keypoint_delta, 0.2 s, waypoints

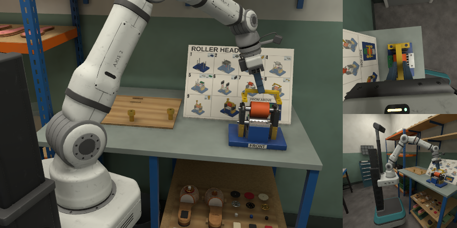R 298 356 998, 34 94 -5, -15 0 -99, 15. Base. Camera 547, 0 41 91, 100 -1 0

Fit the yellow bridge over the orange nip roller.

R500503500497501486502501516 B500500500
